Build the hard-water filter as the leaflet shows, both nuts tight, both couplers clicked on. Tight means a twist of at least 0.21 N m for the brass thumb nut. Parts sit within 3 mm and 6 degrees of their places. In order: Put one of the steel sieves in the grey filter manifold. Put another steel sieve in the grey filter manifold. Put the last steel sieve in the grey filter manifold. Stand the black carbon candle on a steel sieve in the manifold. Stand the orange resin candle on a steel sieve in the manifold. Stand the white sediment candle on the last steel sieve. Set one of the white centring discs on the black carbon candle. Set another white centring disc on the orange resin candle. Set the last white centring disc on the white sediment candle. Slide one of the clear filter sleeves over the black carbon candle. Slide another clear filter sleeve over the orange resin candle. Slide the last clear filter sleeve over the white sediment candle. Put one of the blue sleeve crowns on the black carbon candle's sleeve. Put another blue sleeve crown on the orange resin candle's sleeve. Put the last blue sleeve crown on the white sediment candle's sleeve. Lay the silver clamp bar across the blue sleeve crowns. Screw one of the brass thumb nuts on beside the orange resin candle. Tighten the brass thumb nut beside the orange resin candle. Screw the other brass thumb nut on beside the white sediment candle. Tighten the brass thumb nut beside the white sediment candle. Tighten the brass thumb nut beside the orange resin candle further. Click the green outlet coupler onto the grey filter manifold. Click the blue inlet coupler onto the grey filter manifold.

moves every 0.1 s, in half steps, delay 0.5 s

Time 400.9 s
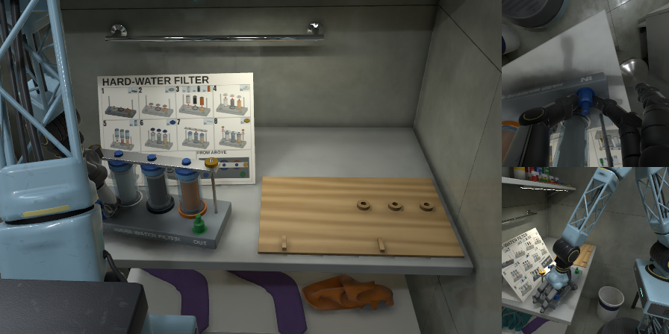C535 R404679464509598518414499550017t500479674i530595676m500519677r470594676e429513400

hold
hold
R499508498
R499502498
R500496497
R500492497
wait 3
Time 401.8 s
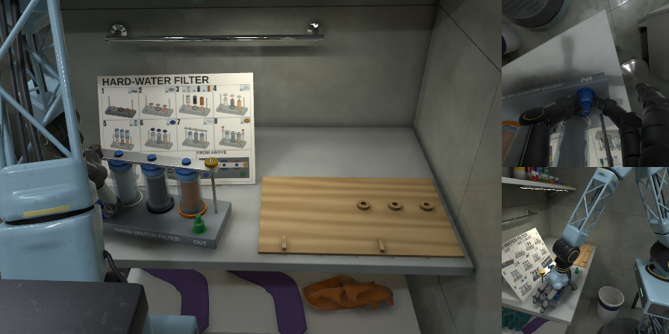C535 R404680464510598518414499550016t500479674i530595676m500519677r470594676e429513401

R500496497
hold
R500502497
R500508497
R500512497
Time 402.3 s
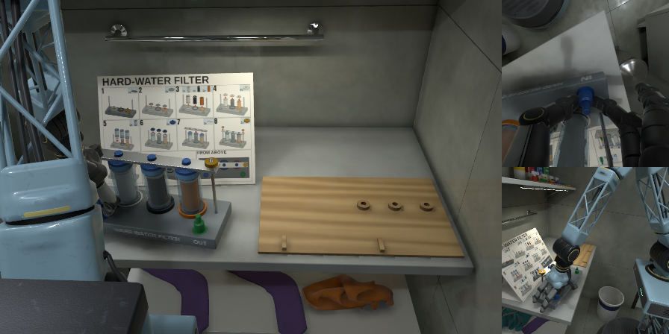C535 R404679464509598518414499550016t500479674i530595676m500519677r470594676e429513400

R500514497
R500516497
R500520497
R499522498
hold
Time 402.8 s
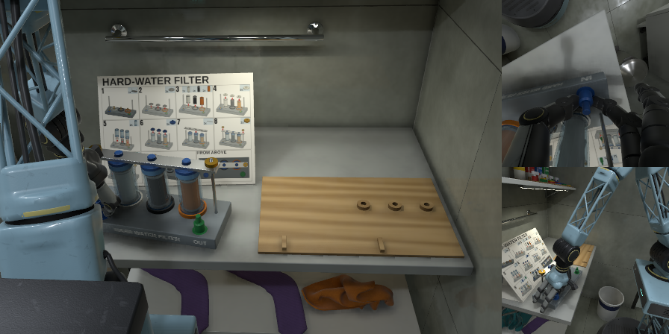C535 R404679464509598518414499550016t500479674i530595676m500519677r470594676e429513400

hold
R499514498
R500506497
R500498497
R500492497
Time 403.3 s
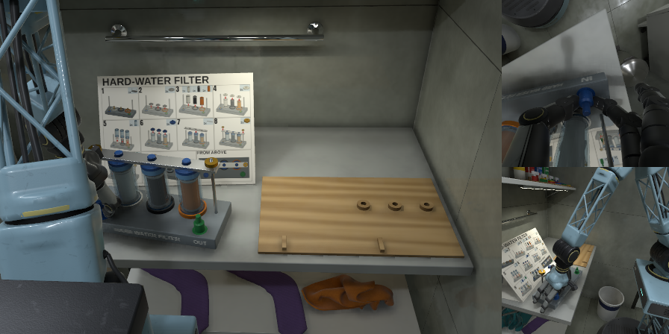C535 R404680464510598518414499550016t500480673i530595676m500519677r470594676e428513401

hold
hold
R500498497
hold
hold
R499496498
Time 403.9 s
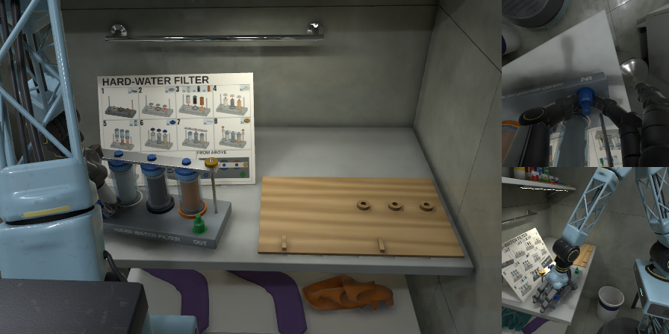C535 R404679464509598518414499550016t500479674i530595676m500519677r470594676e429513400

hold
R500502497
R500510497
R500516497
R500518497
R500522497
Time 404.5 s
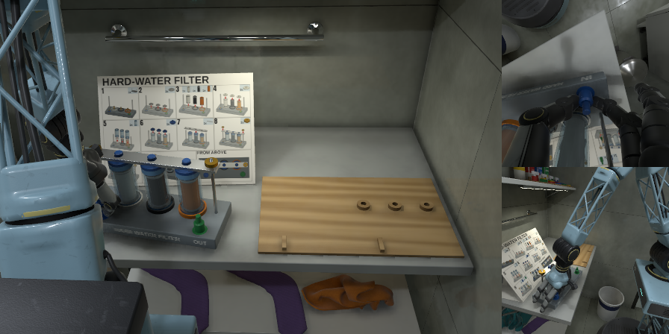C535 R404678464509598518414499550016t500479674i530595676m500519677r470594676e429513400

R499526498
hold
R499526498
hold
hold
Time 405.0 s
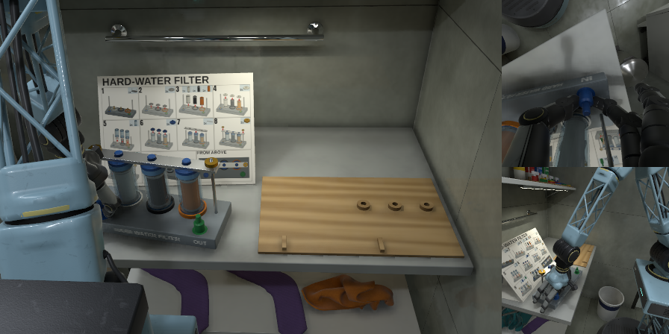C535 R404680464509598519414499550016t500480673i530595676m500519677r470594676e429513401

R500520497
R500514497
R499508496
R497502497
R499498496
R500494497
R500494497
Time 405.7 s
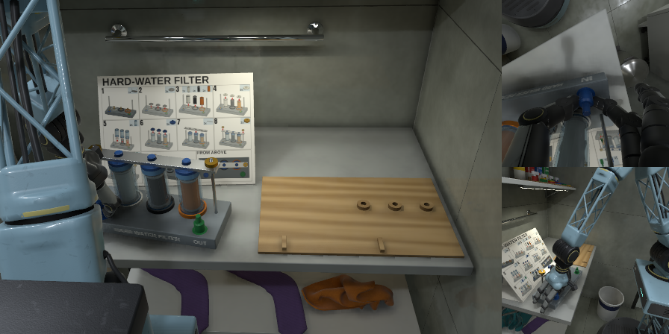C535 R404680464510598518414499550016t500480673i530595676m500519677r470594676e428513401

hold
hold
hold
R500496497
hold
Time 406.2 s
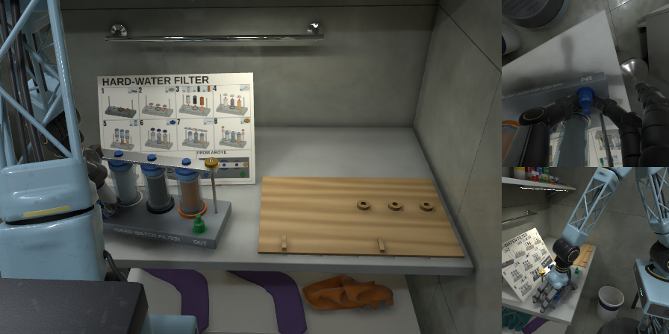C535 R404679464509598518414499550016t500479674i530595676m500519677r470594676e429513400

R500502497
R499512498
R499518498
R500520497
R499526496
R497530497
R497532497
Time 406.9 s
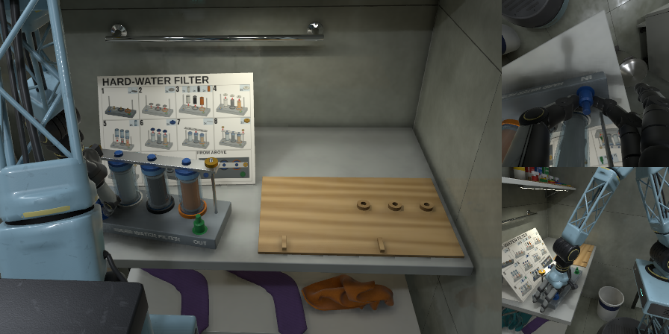C535 R404679464509598518414499550016t500480674i530595676m500519677r470594676e429513400

hold
hold
R500524497
R500518497
R500510497
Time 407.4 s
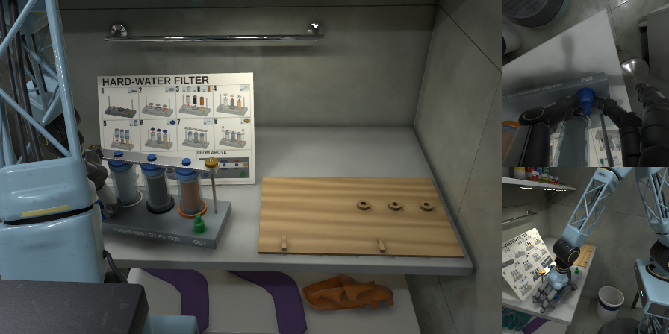C535 R404680464510598518414499550016t500480673i530595676m500519676r470594676e428513401

R499504496
R499498496
R499492496
hold
hold
hold
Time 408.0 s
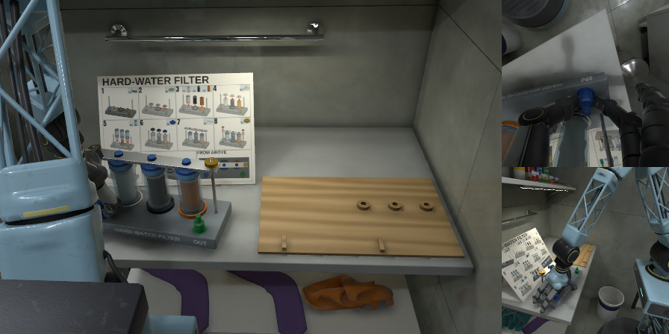C535 R404680464510598518414499550016t500480673i530595676m500519676r470594676e429513401

R499494498
R499492498
R499492498
hold
hold
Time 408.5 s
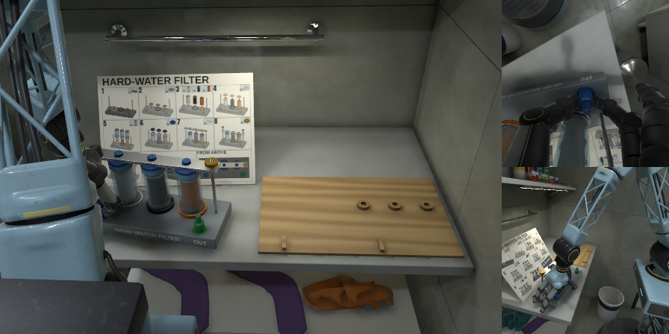C535 R404679464509598518414499550016t500480674i530595676m500519677r470594676e429513400

R500500497
R500498497
R500488497
R502478499
R502474499
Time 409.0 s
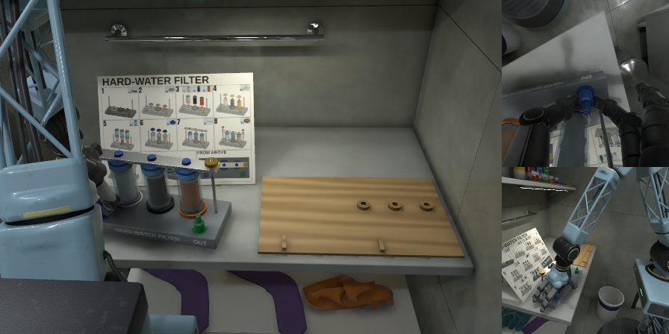C535 R404678464509598518414499550016t500480674i530595676m500519677r470594676e430512399

R501476502t500518493i500499500m500469486
R501486502t500513496i500497501m500477491r500498501
R500494500t500507498i500497501m500485495r500497501
Ri500499500r500498501
Ri500501500r500501500
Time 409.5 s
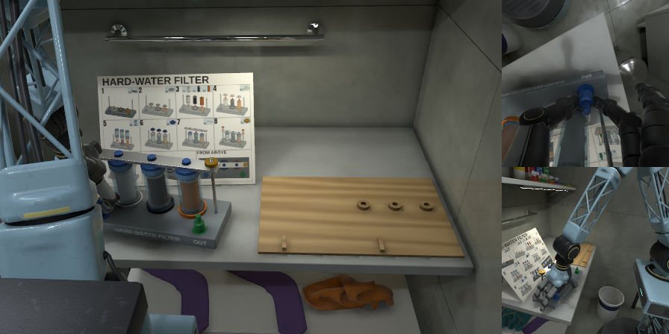C535 R404676464509598518414499550016t500480674i530595676m500519677r470594676e431511397

hold
hold
R500506500
R500512500501500502500
R499518498
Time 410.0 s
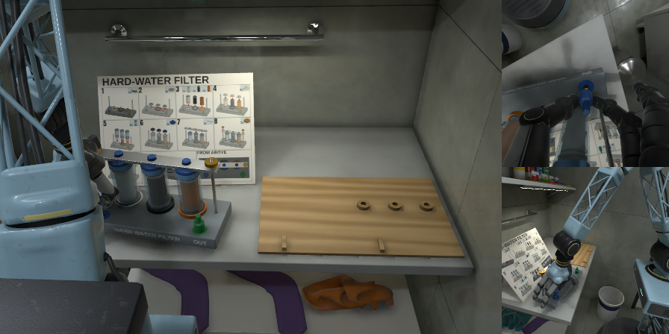C535 R404672464509598518414499550018t500479675i530593677m500520677r470594677e432510395

R499518498
R500520500
R501522502
R502522499
R502518499
R499516498t500510496i500501499m500483493r500501499
R499516498t500512496m500479492
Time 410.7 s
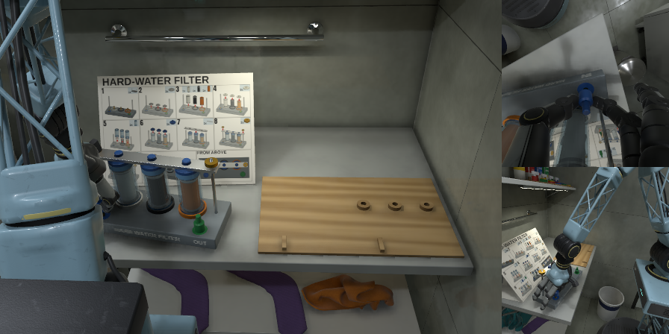C535 R404675464509598519414498550018t500479675i530594677m500520677r470594677e431511397

Rt500514495m500475490
R499516498t500516494m500472487
Rt500518493m500468485
Rt500520492m500465483
hold
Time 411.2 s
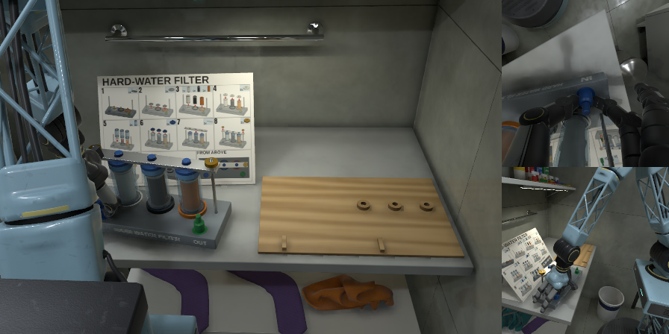C535 R404679464509598519414498550017t500479674i530594677m500520677r470594677e429513400

R499510498
R499502498
R499498498
R500492497
hold
hold
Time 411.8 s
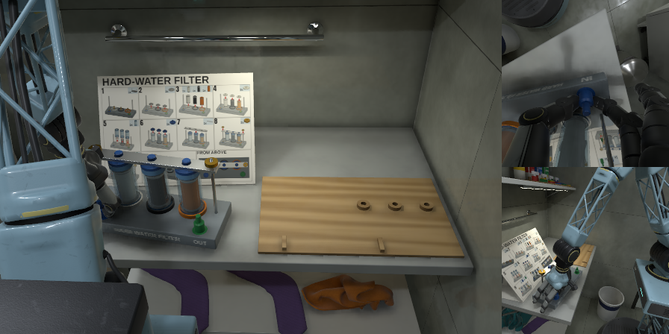C535 R404680464509598518414499550016t500480674i530595676m500519677r470595676e428513400

hold
Rt500515494m500474488
R499502498t500505498m500491497
Rt500499500m500500501
Rm500501500
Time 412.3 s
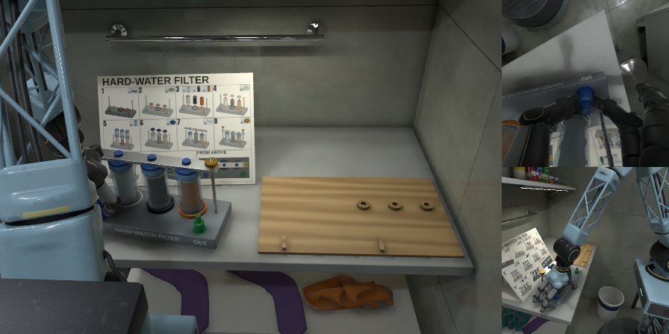C535 R404679464509598519414498550016t500480674i530595676m500519677r470595676e429513399

R499494498t500499500
R499488498m500500499
R499482498499500498500t500498500m500501499
R499480498
R497482500499502498500
R497484500t500499500i500507497m500502500r500507497
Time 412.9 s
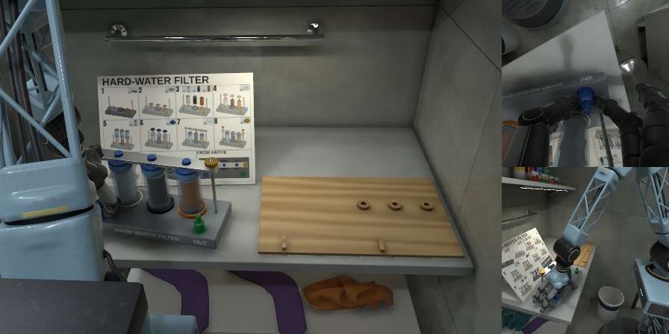C535 R404679464509598519414498550021t500478674i530595676m500522678r470595676e429513400

R500490500499500498500t500498501i500516491m500502501r500516491
Rt500498501i500517491m500502501r500517490
Rt500497501i500516490r500516490
Ri500514490m500501500r500513490
Ri500511491r500511491
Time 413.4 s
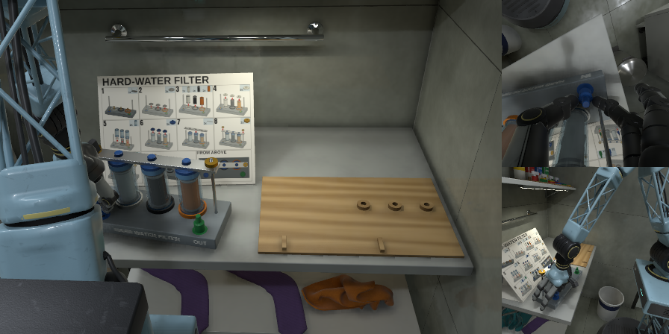C535 R403675464510598518414499551024t500476674i530595676m500523677r470595676e430511397

R500500500i500508493r500508494
hold
hold
Rt500502500i500501499m500497500
Rt500504500m500496500
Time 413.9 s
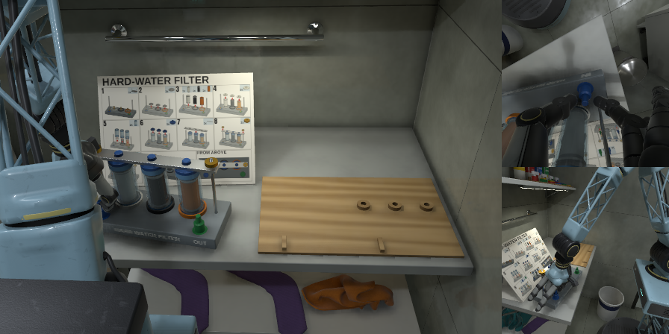C535 R403674464510598518414500551028t500473675i530618662m500525678r470618662e431510396

Rm500496500
Rt500504500m500496500
Rt500504500m500496500
Rt500504500m500496500
Rt500504500m500496500
Rt500504500m500496500
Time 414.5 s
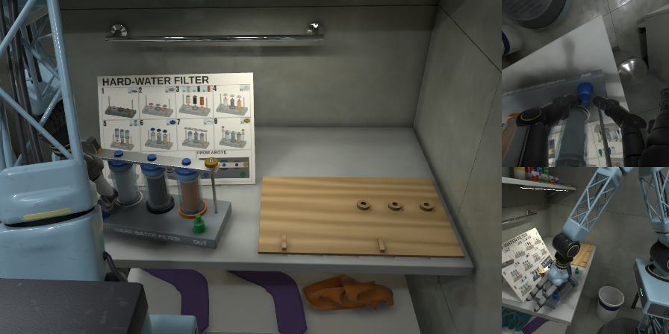C535 R403674464510598518414500551026t500474675i530624657m500523678r470624657e431510396

Rt500504500m500496500
Rt500504500m500495500
Rt500499500m500499500
Rt500507497i500498502m500487494r500498502
Rt500516493i500495504m500474487r500495505
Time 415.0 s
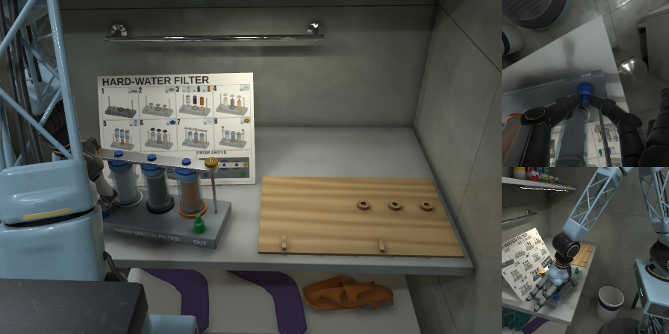C535 R403674464510598518414500551014t500480675i530624657m500518678r470624657e431510396

Rt500523489i500493506m500466481r500492506
R502502499i500492506r500492507
R502506499i500492506m500464480r500492506
R502510499i500492506r500492506
R502514499i500492505r500492505
R502520499i500492505r500492505
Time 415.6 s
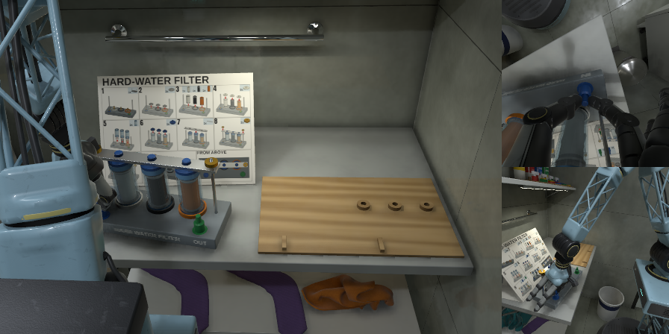C535 R403674464510598518414500551007t500483675i530623658m500514678r470623659e431510396

R502522499i500492505r500493504e497512518
R502524499i500492504m500465480r500492504
Ri500492504r500494503
Rt500520491i500493504r500494503
Ri500495503r500494503
